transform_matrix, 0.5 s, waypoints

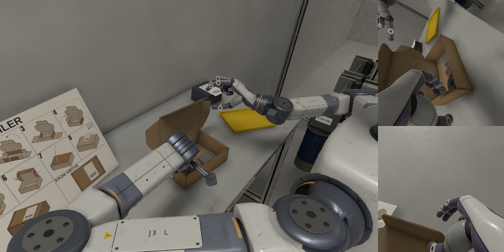R 542 -93 252, 68 60 -42, 52 2 85, 49, tips 15 14 124, 24 79 125, 6 79 125, -10 40 66, -21 39 59. L 470 116 99, 40 12 -91, -30 95 0, 44, tips 15 -17 124, 24 -76 125, 7 -76 125, -10 -40 66, -22 -40 59. Base. Camera 32 507 675, 59 -57 -57, -66 -75 7
right matrix: -0.522 0.519 0.677 0.542 0.799 0.019 0.601 -0.093 0.299 0.855 -0.424 0.252; gripper: 0.049; thumb: 0.015 0.014 0.124; index: 0.024 0.079 0.125; middle: 0.006 0.079 0.125; ring: -0.010 0.040 0.066; little: -0.021 0.039 0.059
left matrix: -0.868 -0.297 0.398 0.470 -0.271 0.955 0.122 0.116 -0.417 -0.002 -0.909 0.099; gripper: 0.044; thumb: 0.015 -0.017 0.124; index: 0.024 -0.076 0.125; middle: 0.007 -0.076 0.125; ring: -0.010 -0.040 0.066; little: -0.022 -0.040 0.059
base: 0.000 0.000 0.000

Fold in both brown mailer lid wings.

right matrix: -0.521 0.523 0.675 0.552 0.799 0.019 0.601 -0.082 0.301 0.852 -0.428 0.246; gripper: 0.039; thumb: 0.015 0.019 0.124; index: 0.024 0.074 0.125; middle: 0.006 0.074 0.125; ring: -0.010 0.040 0.065; little: -0.021 0.039 0.058
left matrix: -0.868 -0.297 0.398 0.471 -0.271 0.955 0.122 0.115 -0.417 -0.001 -0.909 0.089; index: 0.024 -0.075 0.125; little: -0.021 -0.040 0.059
